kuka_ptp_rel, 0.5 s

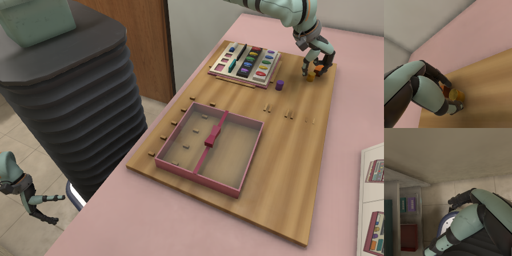R joints -27 13 -20 64 -142 1 -79, 136 -236 552, 67 57 -47, -5 -60 -80, 81, tips 13 -10 103, 18 89 104, 3 90 105. L joints 22 44 -12 79 39 -84 83, 515 479 845, 0 0 -100, -69 -72 0, 19, tips 13 -17 105, 13 -62 105, 5 -36 62. Torso joints 315. Base. Camera 661 -176 1255, -47 48 -74, 74 68 -2

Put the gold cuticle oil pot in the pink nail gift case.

L: PTP_REL {A1 -0.07, A2 -0.24, A3 -0.26, A4 -0.65, A5 -0.58, A6 0.91, A7 -0.18}
L: GRIP(11.1)
L: SET_thumb({thumb_x -0.1, thumb_y -5.3, thumb_z 0.0})
L: SET_index({index_x 0.1, index_y 5.7, index_z 0.0})
